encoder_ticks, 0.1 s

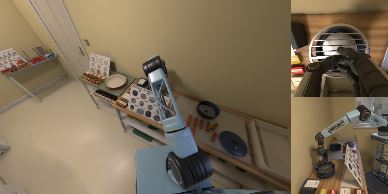R joints -12 63 -33 65 33 61 108, 910 -65 148, -1 0 -100, -64 -77 0, 9, tips 0 -12 175, 30 2 175, 0 20 179, -30 3 176. Torso joints 603. Base. Camera 18 193 933, 66 -9 -74, -13 -99 0
1912,2762,1676,2792,2427,2743,3274,9,0,-12,175,30,2,175,0,20,179,-30,3,176,603,0,0,2048

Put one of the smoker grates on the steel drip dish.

1907,2760,1676,2804,2429,2735,3278,0,0,-4,172,30,2,175,0,6,174,-30,3,176,603,0,0,2048
